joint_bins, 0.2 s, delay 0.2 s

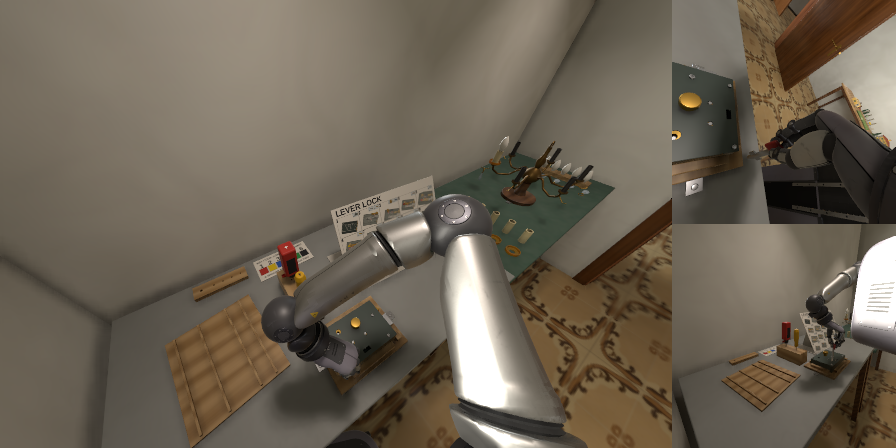R joints 111 18 62 126 117 92 33, 271 -54 981, 0 1 -100, -44 -90 -1, 1, tips 13 33 105, 20 46 105, 5 47 105, -9 36 47. Torso joints 833. Base. Camera 129 -17 1512, 72 -13 -68, -17 -98 0

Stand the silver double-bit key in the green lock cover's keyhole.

128 128 128 130 128 128 130 0 128 128 128 128 128 128 128 128 128 128 128 128 128 129 128 128
